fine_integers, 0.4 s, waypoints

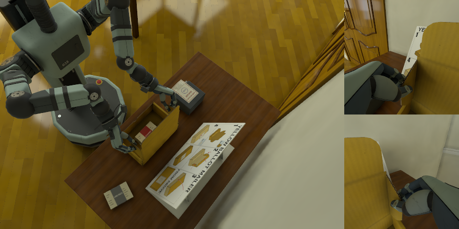R 635 -118 181, 65 39 -66, 53 -85 2, 1, tips 16 34 104, 18 50 107, 3 46 107, -10 42 101. L 637 105 180, 65 -39 -65, -53 -85 -1, 2, tips 16 -34 104, 18 -50 106, 4 -46 105, -10 -42 101. Base. Camera 886 -282 1184, -21 34 -92, 76 65 7
63506,-11768,18068,-25739,-7445,-11821,146,1559,3404,10411,1756,5003,10650,340,4616,10667,-1039,4213,10140,63666,10469,17962,25671,-7500,11805,162,1566,-3390,10407,1839,-5023,10634,374,-4602,10521,-995,-4193,10137,0,0,0

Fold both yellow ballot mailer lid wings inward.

60662,-11009,15506,-25647,-7593,-11457,0,1326,4268,10128,1707,3894,10295,325,4128,10421,-1039,4205,10141,60880,9686,15512,25570,-7550,11544,0,1354,-4171,10113,1763,-3899,10256,305,-4337,10374,-1021,-4140,10117,24,-8,3
